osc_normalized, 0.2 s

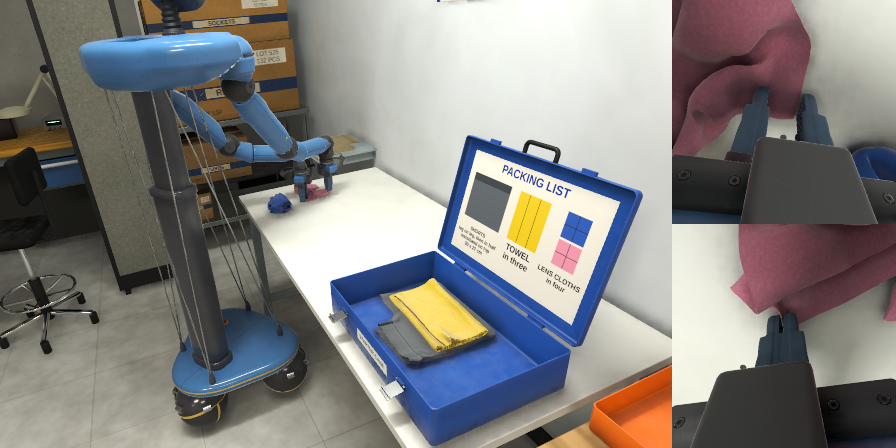R 619 -169 35, 0 1 -100, 24 97 1, 2. L 506 -99 13, 0 1 -100, -93 -37 -1, 28. Base. Camera -1092 -1414 850, 73 52 -43, 55 -83 -7

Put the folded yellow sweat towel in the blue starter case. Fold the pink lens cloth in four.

[0.000, 0.000, 0.000, 0.000, 0.000, 0.000, 0.99, 0.010, 0.005, 0.000, -0.007, -0.011, 0.002, 0.49, 0.000, 0.000, 0.000]
